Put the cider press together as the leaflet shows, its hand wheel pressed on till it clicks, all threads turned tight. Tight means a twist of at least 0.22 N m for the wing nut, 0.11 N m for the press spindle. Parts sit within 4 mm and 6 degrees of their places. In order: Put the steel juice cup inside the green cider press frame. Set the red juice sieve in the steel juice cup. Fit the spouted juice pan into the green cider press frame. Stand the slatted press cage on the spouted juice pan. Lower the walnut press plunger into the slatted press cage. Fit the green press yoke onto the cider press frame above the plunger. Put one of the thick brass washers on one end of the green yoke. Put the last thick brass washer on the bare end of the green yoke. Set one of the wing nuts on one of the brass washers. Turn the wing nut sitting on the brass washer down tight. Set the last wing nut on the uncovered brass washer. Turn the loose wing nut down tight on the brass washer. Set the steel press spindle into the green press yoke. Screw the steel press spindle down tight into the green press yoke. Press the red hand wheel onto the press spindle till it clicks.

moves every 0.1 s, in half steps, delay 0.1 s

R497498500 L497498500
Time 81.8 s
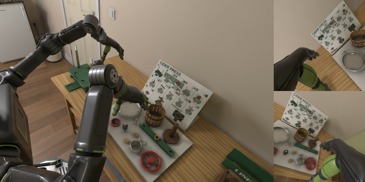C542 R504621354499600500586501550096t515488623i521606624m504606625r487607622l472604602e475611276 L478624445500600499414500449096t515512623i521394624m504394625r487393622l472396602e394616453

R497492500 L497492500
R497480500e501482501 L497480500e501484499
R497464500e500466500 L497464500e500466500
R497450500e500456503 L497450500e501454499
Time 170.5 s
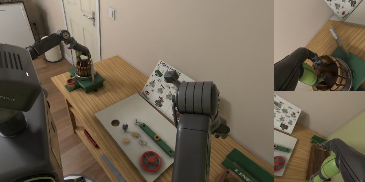C542 R554600315499600499590501543096t515488623i521606624m504606625r487607622l472604602e519589239 L423667499500600501410500457018t514471624i523439625m507437624r490457556l478458551e358632429

L499498496
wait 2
L499500499
L499502499t505473490m498516493e503510500
L500506497e500506500
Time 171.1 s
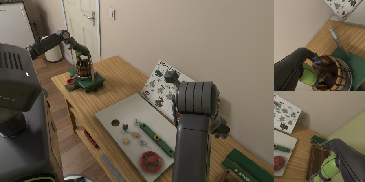C542 R554600315499600499590501543096t515488623i521606624m504606625r487607622l472604602e519589240 L423667498500600501410500457018t514471624i523439625m507437624r490457556l478458551e358632429

L499496499e497492500
Le500496500
hold
hold
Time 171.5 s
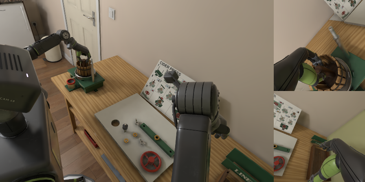C542 R554600315499600499590501543096t515488623i521606624m504606625r487607622l472604602e519589240 L423667498500600500410500457017t516471624i523439625m505438624r490457556l478458551e358632429

hold
Lt501472490i499512496m500514493
L500498497t500481495i499508498m500509496
Lt500496499i499502499m500502499
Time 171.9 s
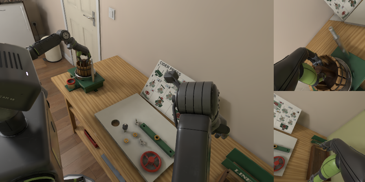C542 R554600315499600499590501543096t515488623i521606624m504606625r487607622l472604602e519589239 L423667499500600501410500457017t517471624i523439625m505439624r490457556l478458551e358632429

Lt500502500i499498500m500499500
Lt500504500i499496500m500497500
Lt500506500i500493500m500494500r500501501l500500501
Lt499510500i500488500m500488500r500502503l500502504
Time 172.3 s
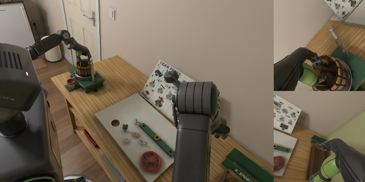C542 R554600315499600499590501543096t515488623i521606624m504606625r487607622l472604602e519589239 L423667499500600501410500457021t517473625i523437625m505437625r490457556l478458551e358632429

Lt499506500i501491500m501491501r500503504l501503504
Lr500501506l501501503
Lr500501504l501502503
Ll501502503
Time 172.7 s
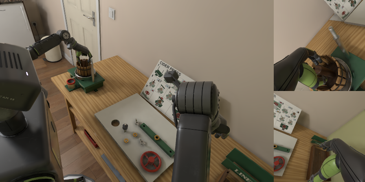C542 R554600315499600499590501543096t515488623i521606624m504606625r487607622l472604602e519589239 L423668499500600501410500457041t516481625i523426625m506426625r490460560l478460555e358632429

Lr500500502l501501503
Lr500500502
Lr500500502
Lr500500502l500499501
hold
L499488496t499504500i500495500m500495500
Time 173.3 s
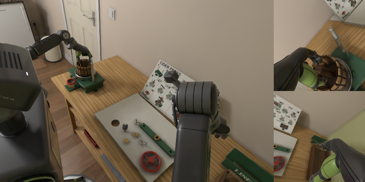C542 R554600315499600499590501543096t515488623i521606624m504606625r487607622l472604602e519589239 L423668499500600501410500457041t516481625i524425625m506425626r490460565l479461559e358632429

L499460496l500500501
L505430493501498501500
L521410476501496501500i500499500
L541406456499492501500t500501500
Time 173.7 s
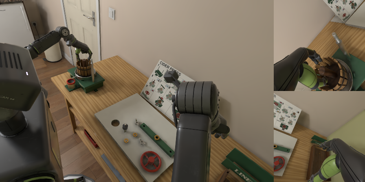C542 R554600315499600499590501543096t515488623i521606624m504606625r487607622l472604602e519589239 L423662498500600501410501457049t515485625i524421625m506421626r490460566l479461559e359631430

L561418436499490501500
L574436424500490500500
L581458417500490500500
L586478413500490500500
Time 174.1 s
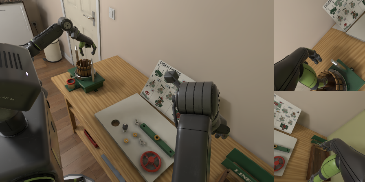C542 R554600315499600499590501543096t515488623i521606624m504606625r487607622l472604602e519589239 L435643486500600501413500450050t515486625i524421625m506420626r490460566l479461560e362628432

L589498410499492501500
L587512412497492500500
L586522413499492499500
L584530414500492500500
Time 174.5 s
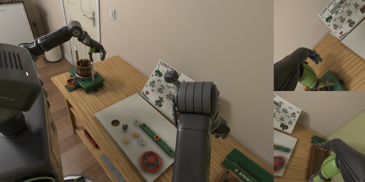C542 R554600315499600499590501543096t515488623i521606624m504606625r487607622l472604602e519589240 L454642467499600501417500445050t515486625i524421625m506420626r490460566l479461560e367625435

L583538416500494500500
L584542417499494499500
L584544417499494499500
L581544417500494500500e584478522
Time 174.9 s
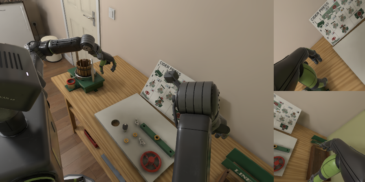C542 R554600315499600499590501543096t515488623i521606624m504606625r487607622l472604602e519589240 L473650449499600500419500441050t515486625i524421625m506420626r490460566l479461560e379621441

L581546417500494500500e597476519
L583542419501494499500e607476512
L583544419499494499500
L583542419499494499500
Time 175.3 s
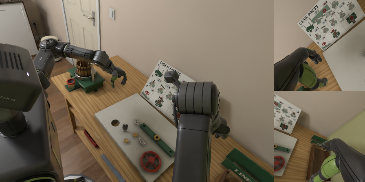C542 R554600315499600499590501543096t515488623i521606624m504606625r487607622l472604602e519589240 L489660434499600500422499438050t515486625i524421625m506420626r490460566l479461560e400617445

L583544419500494500500
L583544419501496499500
L584542420501496499500
L584542420e616510456
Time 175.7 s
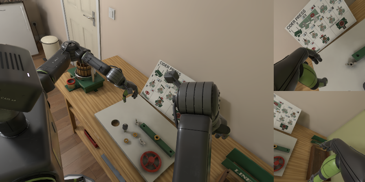C542 R554600315499600499590501543096t515488623i521606624m504606625r487607622l472604602e519589240 L509671414499600500424500434050t515486625i524421625m506420626r490460566l479461560e427616442

L583544419499498499500e614516444
L583544419499496499500e607522437
L584544420e601530430
L582548424501498499500e592534423
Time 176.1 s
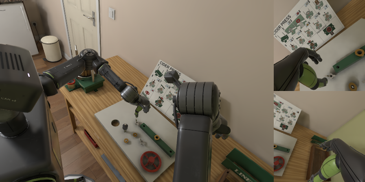C542 R554600315499600500590501543096t515488623i521606624m504606625r487607622l472604602e518589239 L528681397499600500426499433050t515486625i524421625m506420626r490460566l479461560e451620430

L581548426e580534418
L575546431e570534416
L560536444
L540524464500498497500
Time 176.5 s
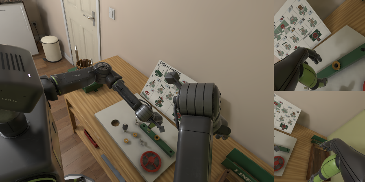C542 R554600315499600500590501543096t515488623i521606624m504606625r487607622l472604602e518589240 L546692380499600500427499432050t515486625i524421625m506420626r490460566l479461560e469627413

L519510486
L503502497499500499500
L497498503
hold
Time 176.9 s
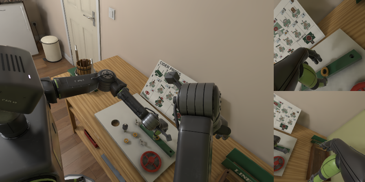C542 R554600315499600500590501543096t515488623i521606624m504606625r487607622l472604602e518589240 L552695375500600500427500431050t515486625i524421625m506420626r490460566l479461560e474630406

hold
hold
L496498504
L495498507
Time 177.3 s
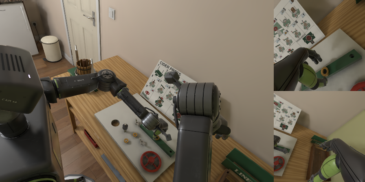C542 R554600315499600500590501543096t515488623i521606624m504606625r487607622l472604602e518589240 L552695375500600500427500432050t515486625i524421625m506420626r490460566l479461560e474630406

hold
hold
L497498500
hold
L496504498
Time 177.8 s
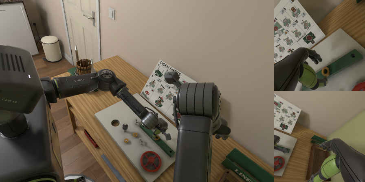C542 R554600315499600500590501543096t515488623i521606624m504606625r487607622l472604602e518589240 L551695376500600500427500431050t515486625i524421625m506420626r490460566l479461560e473630406

L496516496
L496530496
L497540500
L499538501
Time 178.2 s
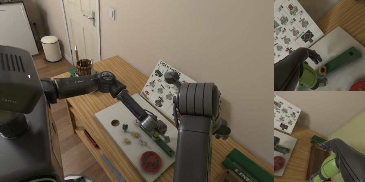C542 R554600315499600500590501543096t515488623i521606624m504606625r487607622l472604602e518589240 L551700375500600500427500432050t515486625i524421625m506420626r490460566l479461560e474632405

L499526501
L497512500
hold
hold
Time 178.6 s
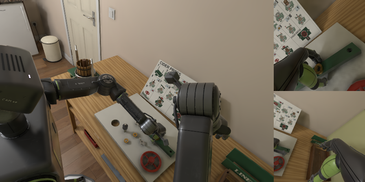C542 R554600315499600500590501543096t515488623i521606624m504606625r487607622l472604602e518589240 L551705375500600500427500431050t515486625i524421625m506420626r490460566l479461560e474636405

Lt500495500i500505500m500505500
hold
Lt500495500i500505500m500506500
Lt500496500i500505500m500506500
Lt500496500i500505500m500506500
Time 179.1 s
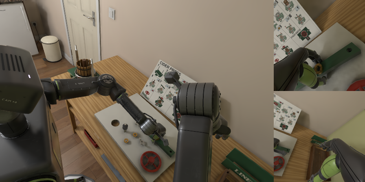C542 R554600315499600500590501543096t515488623i521606624m504606625r487607622l472604602e518589240 L551705375500600500427500432041t515481625i524426625m506426626r490460566l479461560e474636404

Lt500496500i500505500m500506500
Lt500495500i500505500m500503500
Lt500495500i500506500m500500499
Lt500498500i500500499
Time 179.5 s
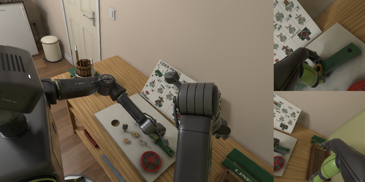C542 R554600315499600500590501543096t515488623i521606624m504606625r487607622l472604602e518589240 L551705375500600500427500432031t515477625i524431626m506431626r490460566l479461560e474636404

Lt501486496i499507498m500509497r500500499l500500499
Lt503472490i498515495m499516494r500500497l501500497
Lt504463484i497521493m499521492
Lr500500497l501499497
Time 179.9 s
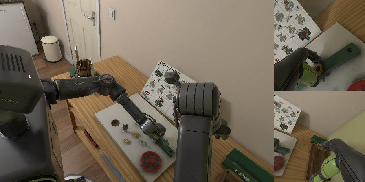C542 R554600315499600500590501543096t515488623i521606624m504606625r487607622l472604602e518589240 L551705375500600500427500432027t515474624i524432625m506432625r490460565l479461559e474636405

Lt504464484r500500497l501500497
Li498520493r500500497l500500498
Lr500500497l500500498
hold
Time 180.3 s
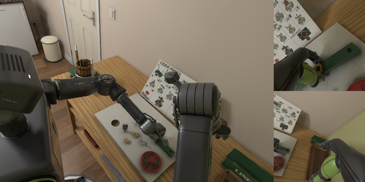C542 R554600315499600500590501543096t515488623i521606624m504606625r487607622l472604602e518589240 L551705375500600500427500432026t515473624i524432625m506432625r490460561l479461555e474636404

L497492503r500499497l500499498e501490499
L493468507
L486440515
L467418535r500499499l500499499
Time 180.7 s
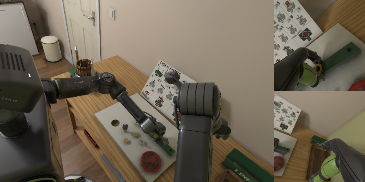C542 R554600315499600500590501543096t515488623i521606624m504606625r487607622l472604602e518589239 L551702375500600500427500432026t515473624i524433625m507432625r490459558l479460552e473634405

L447410558
L433414573e441448579
L429426579r499499499l500499499e430450575
L427434581e422460572
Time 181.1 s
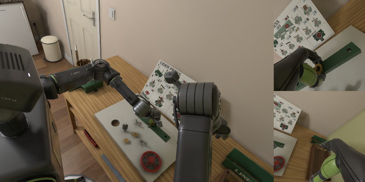C542 R554600315499600500590501543096t515488623i521606624m504606625r487607622l472604602e518589239 L539685388500600500427500432026t515473624i524433625m507432625r490458557l478459552e464625419

L426442582e418474565
L424440583e406470562
L423446585e403476554
L420448584e401484545
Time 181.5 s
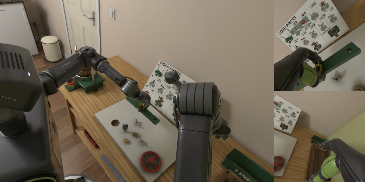C542 R554600315499600500590501543096t515488623i521606624m504606625r487607622l472604602e519589239 L524673406500600500427500432026t515473624i524433625m507432625r490458556l478458551e446617434

L423446585e396486539
L423448582e398490529
L423446582e397496522
L422448580e396500515
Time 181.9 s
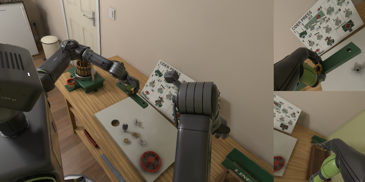C542 R554600315499600500590501543096t515488623i521606624m504606625r487607622l472604602e518589239 L508663424500600500427500431026t515473624i524433625m507432625r490458556l478458551e423614442

L422450580e402502507
L420450579e402506501
L420450579e408512496
L419452580e417514491
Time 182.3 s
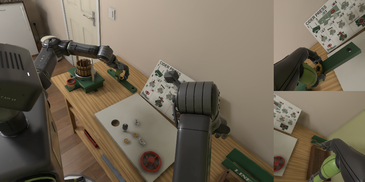C542 R554600315499600500590501543096t515488623i521606624m504606625r487607622l472604602e519589239 L491653442500600500427500431026t515473624i524433625m507432625r490458556l478458551e401615444

L419452577500498500500
L418454576
L416458577
L415462578
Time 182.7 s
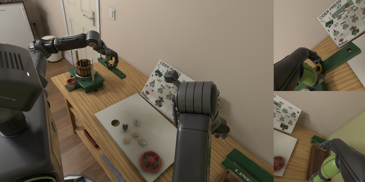C542 R554600315499600499590501543096t515488623i521606624m504606625r487607622l472604602e519589239 L473644460500600500428500431026t515473624i524433625m507432625r490458556l478458551e383619442

L413466577
L411472574
L406478572
L404486569
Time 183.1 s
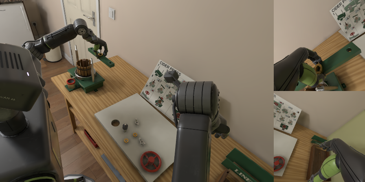C542 R554600315499600499590501543096t515488623i521606624m504606625r487607622l472604602e519589239 L454638477500600500428500431026t515473624i524433625m507432625r490458556l478458551e373623438

L401492566
L398496563e475520484
L400498559e480520486
L419500545e486514491
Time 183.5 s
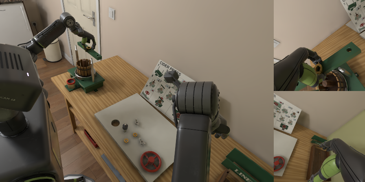C542 R554600315499600499590501543096t515488623i521606624m504606625r487607622l472604602e519589240 L433638493500600500428500430026t515473624i524433625m507432625r490458556l478458551e365627434

L443500529
L469502514
L491502502
L502504496
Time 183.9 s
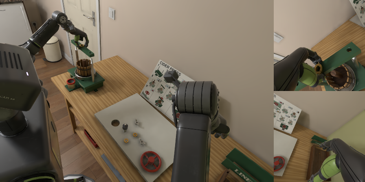C542 R554600315499600499590501543096t515488623i521606624m504606625r487607622l472604602e519589239 L422639499500600500428500430026t515473624i524433625m507432625r490458556l478458551e363629433

L502504496
hold
hold
hold
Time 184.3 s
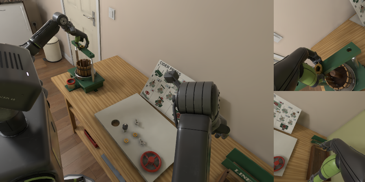C542 R554600315499600499590501543096t515488623i521606624m504606625r487607622l472604602e519589239 L422641499499600500428500430026t515473624i524433625m507432625r490458556l478458551e362629432

L499494496
hold
L502498496503500500500
L504502496505498503500
L505504493505498503500
L503504495504500502500
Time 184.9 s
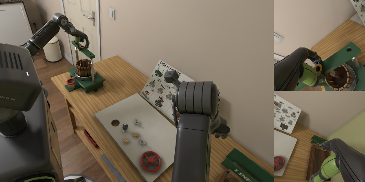C542 R554600315499600499590501543096t515488623i521606624m504606625r487607622l472604602e519589239 L423642499499600501428500430026t515473624i524433625m507432625r490458556l478458551e362629432

L499504496
L497504497
L496502496
L498498494
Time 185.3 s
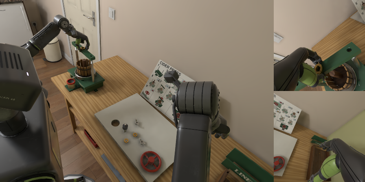C542 R554600315499600499590501543096t515488623i521606624m504606625r487607622l472604602e519589239 L423644499498600504429501430026t515473624i524433625m507432625r490458556l478458551e361630431

L499496496
L500498497
L503498500
hold
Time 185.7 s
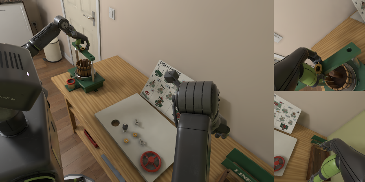C542 R554600315499600499590501543096t515488623i521606624m504606625r487607622l472604602e519589239 L423645499498600503428501430026t515473624i524433625m507432625r490458556l478458551e360630431

L500496497
L499498496
L498502494
L498502494
